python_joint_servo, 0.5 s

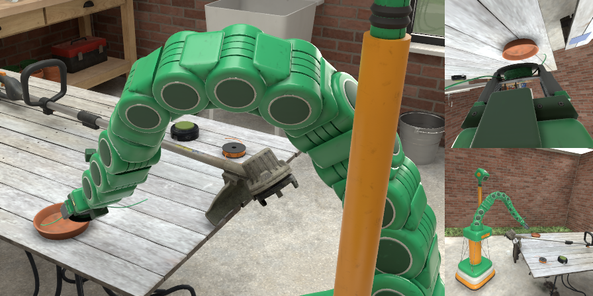R joints -48 13 -15 29 -126 6 -4, 553 530 873, 70 29 -65, -38 93 1, 78. Camera -593 475 1574, 87 -22 -44, -24 -97 0
arm.servo_j([-0.836, 0.222, -0.269, 0.498, -2.193, 0.097, -0.068])
arm.gripper.move(0.078)

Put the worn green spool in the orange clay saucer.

arm.servo_j([-0.844, 0.235, -0.234, 0.494, -2.293, 0.128, -0.067])
arm.gripper.move(0.068)
